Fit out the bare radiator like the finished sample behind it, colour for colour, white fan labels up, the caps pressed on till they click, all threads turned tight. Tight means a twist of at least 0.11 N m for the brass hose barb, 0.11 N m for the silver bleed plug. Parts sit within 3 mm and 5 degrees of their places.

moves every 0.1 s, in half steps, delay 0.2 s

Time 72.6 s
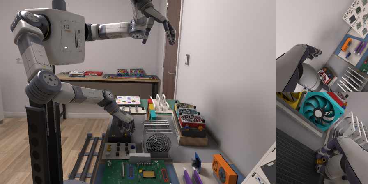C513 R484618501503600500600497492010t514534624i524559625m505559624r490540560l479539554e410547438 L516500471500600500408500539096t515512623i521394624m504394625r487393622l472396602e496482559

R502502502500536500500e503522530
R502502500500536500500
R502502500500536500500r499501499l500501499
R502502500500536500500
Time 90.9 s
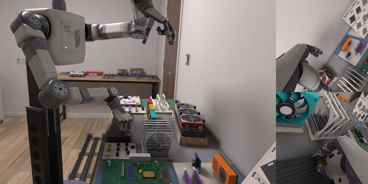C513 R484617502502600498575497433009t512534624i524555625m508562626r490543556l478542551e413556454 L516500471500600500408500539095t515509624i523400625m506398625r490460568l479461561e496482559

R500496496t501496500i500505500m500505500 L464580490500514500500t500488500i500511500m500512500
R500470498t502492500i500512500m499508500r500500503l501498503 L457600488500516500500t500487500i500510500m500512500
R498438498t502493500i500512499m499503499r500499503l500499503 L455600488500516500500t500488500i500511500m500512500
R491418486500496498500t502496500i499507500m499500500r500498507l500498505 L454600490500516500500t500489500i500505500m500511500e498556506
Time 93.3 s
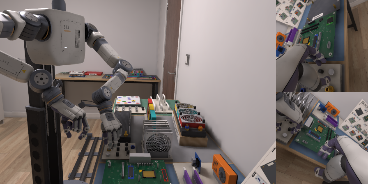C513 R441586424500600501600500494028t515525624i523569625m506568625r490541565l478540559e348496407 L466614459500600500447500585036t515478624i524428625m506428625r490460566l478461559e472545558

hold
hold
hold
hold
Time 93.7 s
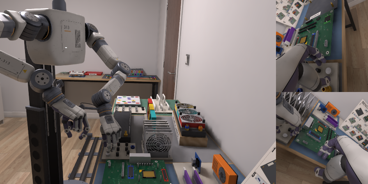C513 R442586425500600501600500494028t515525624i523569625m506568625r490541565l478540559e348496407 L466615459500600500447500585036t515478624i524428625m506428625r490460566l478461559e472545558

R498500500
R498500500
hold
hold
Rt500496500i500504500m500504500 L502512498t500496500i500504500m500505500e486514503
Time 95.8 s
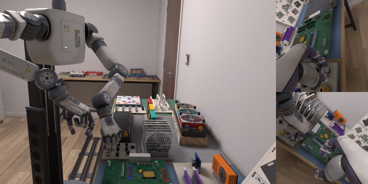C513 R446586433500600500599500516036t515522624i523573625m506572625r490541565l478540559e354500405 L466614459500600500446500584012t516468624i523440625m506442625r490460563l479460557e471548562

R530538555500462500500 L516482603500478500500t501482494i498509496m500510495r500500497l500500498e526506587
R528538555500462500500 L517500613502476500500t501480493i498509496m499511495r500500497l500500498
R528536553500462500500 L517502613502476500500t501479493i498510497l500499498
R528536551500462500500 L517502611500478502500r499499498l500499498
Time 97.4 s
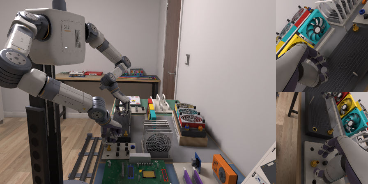C513 R466615470500600500547500588036t515522624i523573625m506572625r490541565l478540559e395526414 L476606550500600499406500533012t515469624i524442625m506442626r490457556l478458551e468536640

L485502611500476500500
L483502609500476500500
L481500609500476502500
L479502609502476502500
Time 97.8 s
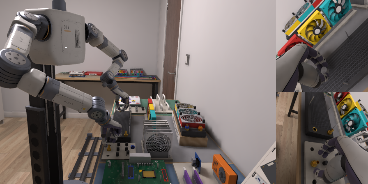C513 R466615470500600500547500588036t515522624i523573625m506572625r490541565l478540559e395526414 L473606574500600500401501515012t515469624i524442625m506442626r490457556l478458551e460524656

L480508605502478500500
L487528573500484500500
L494542540500492500500
L499532516
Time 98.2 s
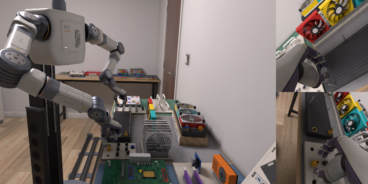C513 R466615470500600500547500588036t515522624i523573625m506572625r490541565l478540559e395526414 L469607596500600500400500499012t515469624i524442625m506442626r490457556l478458551e455512664

L500512504
hold
hold
R500514500t500505500i500496500m500495500
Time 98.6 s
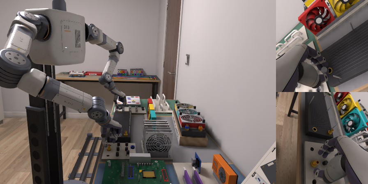C513 R466615470500600500547500588036t515522624i523573625m506572625r490541565l478540559e395526414 L468613599500600500400500497012t515469624i524442625m506442626r490457556l478458551e454514664

R500528500
R498534500i500496500m500495500e510512510
R500530500t500503500i500496500m500495500e510510510
R500520500498500500500t500503500i500496500m500495500e506508508
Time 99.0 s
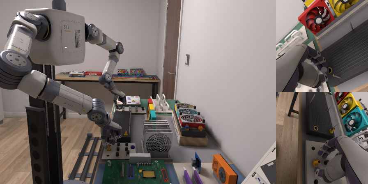C513 R466619470500600500547500588028t515526624i523569625m506568625r490541565l478540559e396528416 L468612599500600500400500497012t515469624i524442625m506442626r490457556l478458551e454514664

Rt500503500i500496500m500495500
Rt500503500i500496500m500495500
Rt500504500i500496500m500495500
Rt500504500i500496500m500495500 Lt502485495m500508497
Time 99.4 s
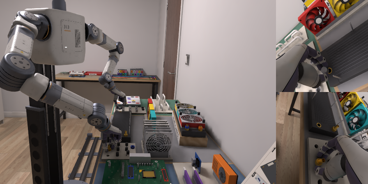C513 R466622470500600500547500588019t515529624i523564625m506562625r490541565l478540559e397529417 L468612599500600500400500497012t515469624i524442625m506442626r490457556l478458551e454514663

Rt500499500i500496500m500500499
Ri500495500m500501499
R500498498t500502500i500499500m500498500
R500482500500494500500t501511497i499497498m500494498r500500499l500500499
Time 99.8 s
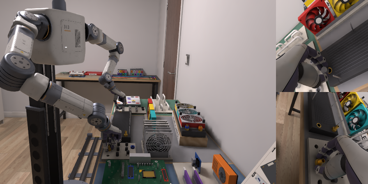C513 R466622470500600500547500588015t515529624i524560626m506560625r490541565l478540559e397529417 L468612599500600500400500497012t515469624i524442625m506442626r490457556l478458551e454514663

R500464502500488500500t502518495i499493497m500490497r500500497l500500497
R500466508500478500500t501515496m499492497l501500497
R501478514500466500500t501513496m499492496r500500497
R501490516500462500500t500512496m499492496r500500497l501501498
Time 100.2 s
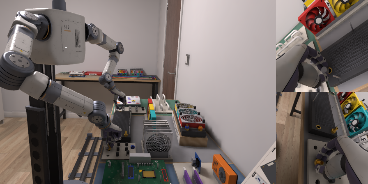C513 R466617471500600500541500591010t516533624i524559625m507558626r490541563l478540557e397527416 L468612599500600500400500497012t515469624i524442625m506442626r490457556l478458551e454513663

R503494516500462500500l501500498
R503498514500462502500r500500497l500500498
R501498514500460502500
R501496514500462500500r500501497l500500498e537498514
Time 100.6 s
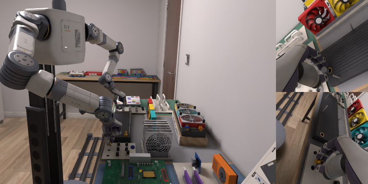C513 R466615474500600500515500599009t515534624i524558625m506557625r490541560l479540555e403528418 L468612599500600500400500497012t515469624i524442625m506442626r490457556l478458551e454514663

R501496516500462500500
R501498514500462500500
R501498514500462502500m500492496r499501499l500501499 L500500500
R501498514500462502500
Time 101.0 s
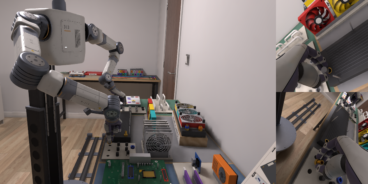C513 R466615477500600500486500599009t515534624i524558625m506557625r490541557l479540553e410529422 L468612599500600500400500497012t515469624i524442625m506442626r490457556l478458551e454514663

R501496516500462500500
R501496514500462500500r500501499l500501499
R501498514500460500500
R501498514500460500500
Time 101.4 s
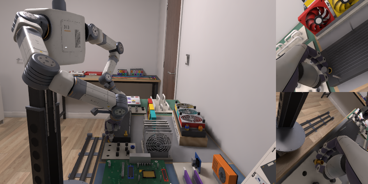C513 R466614480500600500459500591009t515534624i524558625m506557625r490542557l478541552e417529427 L468612599500600500400500497012t515469624i524442625m506442626r490457556l478458551e454514663

R501498514498462500500e537494524
R503498514498462500500e537492526
R503496516500462500500e533494527
R501496516500462502500
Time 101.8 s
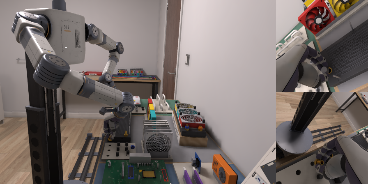C513 R466614483500600500434500575009t515534624i524558625m506557625r490543556l478542551e424529432 L468613599500600500400500497012t515469624i524442625m506442626r490457556l478458551e454514663

R501498514500462502500
R501498514500462500500
R501498514500462500500
R499496516500462500500
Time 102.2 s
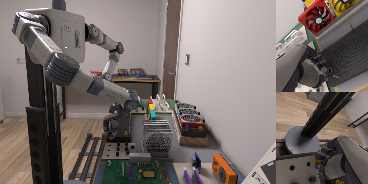C513 R466613486500600500416500554009t515534624i524558625m506557625r490543556l478542551e430528438 L468612599500600500400500497012t515469624i524442625m506442626r490457556l478458551e454514663

R501496516498462500500t499512496
R501496514498462500500e527490529
R501498514500462500500e525490527
R501498514500462500500
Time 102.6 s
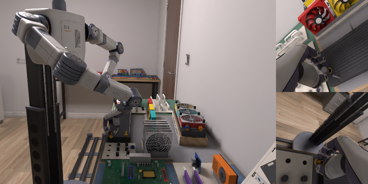C513 R466612490500600500404500527009t515534624i524558625m506558625r490543556l478542551e436527445 L468612599500600500400500497012t515469624i524442625m506442626r490457556l478458551e454514663

R501498514500462500500
R501496514500460500500
R501496516500460500500
R501496516500462500500
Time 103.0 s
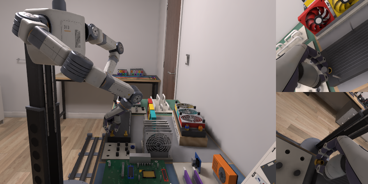C513 R466612492500600500400500499009t515534624i524558625m506558625r490543556l478542551e440526450 L468612599500600500400500497012t515469624i524442625m506442626r490457556l478458551e454514663

R501498514500462500500i499495498m500491495
R501498516500462500500
R501498514498464500500e517488523
R500498508500478500500 Li499506498m500509496
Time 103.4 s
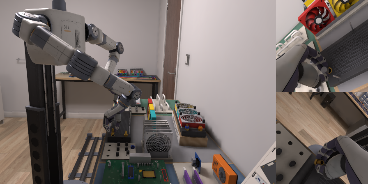C513 R467611496500600500405500470009t515533624i524558625m506558625r490543556l478542551e443525455 L468612599500600500400500497012t515469624i524442625m506442626r490457556l478458551e454514663

hold
hold
R500500500
R500500502500498500500
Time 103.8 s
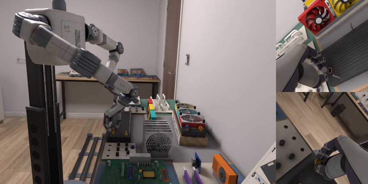C513 R467611497500600500409500457009t515533624i524558624m507558625r490543556l478542551e444524457 L468613599500600500400500497012t515469624i524441625m507442626r490457556l478458551e454514664

R500498508500484500500i499496499
R501498512500468500500
R501498514498462500500
R501500514498462500500
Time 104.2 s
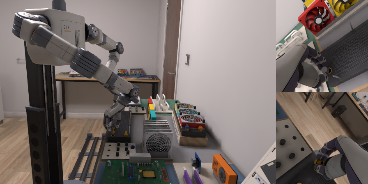C513 R467611498500600500413500451009t515533624i524558625m507558625r490543556l478542551e445524459 L468612599500600500400500497012t516469624i524441625m507442626r490457556l478458551e454514664

R501506512500468500500t502511496i499496498m499493497
R500514510500474500500t503509498i498493498m500499501
R500512506500484500500m500501502
Ri498491497m500500501
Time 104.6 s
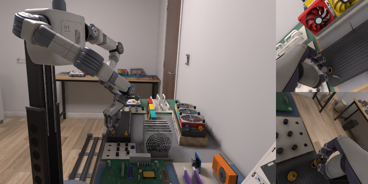C513 R467612501500600500429500430000t514539622i524558625m506551622r490543556l478542551e447523463 L468612599500600500400500497012t516469624i524441625m507442626r490457556l478458551e454514664

Rt503510497i498490497m500498500
hold
R500500500500502500500i498490497 L500502500
R502500502498512506500t503511496i498489496 L502508498498498502500
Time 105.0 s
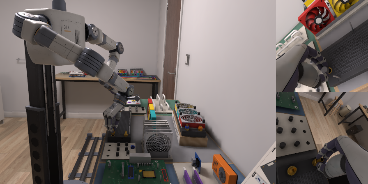C513 R467613501500600500432500427000t514539623i523557625m506550623r490543556l478542551e447523463 L468612599500600500400500497012t516469624i524441625m507442626r490457556l478458551e454514664

R502504502495522514500e491530520 L506512498498498504500
R502506502495524514500e485542523 L506512498498500504500
R500510500495520512500t503513496i498489496m500498500e485538521 L504510498
R500510500496512506500e489526514 L500508500
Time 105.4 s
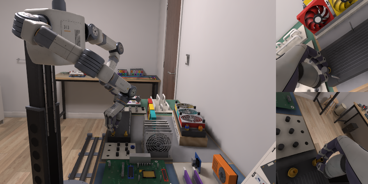C513 R467613501493600498425493434000t514539623i523557625m506550623r490543556l478542551e445529466 L469614599498600499400498496012t516469624i524441625m507442626r490457556l478458551e455514663

R500508500i498488496e490518506 L498506502
R500504500t503514495m500498499
Rt503516494i498487495m500497499 L500502500
Rt503518493i498486494m500496498
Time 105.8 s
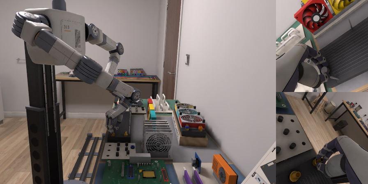C513 R467615501489599496421489440000t514539623i523557626m506549624r490543556l478542551e443533468 L469616599498600499400498496012t516469624i524441625m507442626r490457556l478458551e455515663

hold
Rt503519492i497486494m499496498
Rt504519493m499497499 L502500500
L504500500
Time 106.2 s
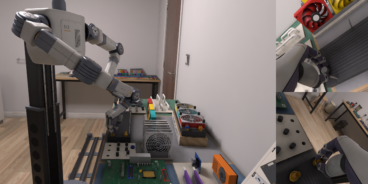C513 R467615502489599496421489440000t514539623i525556625m506548623r490543556l478542551e443533468 L469616599498600498400498496012t516469624i524441625m507442626r490457556l478458551e455515663

Rt504518493m500495497
L502502498t501484495m499510495
hold
Lt501483495i498506498m499510495
Lt501480493i498507497m499511494
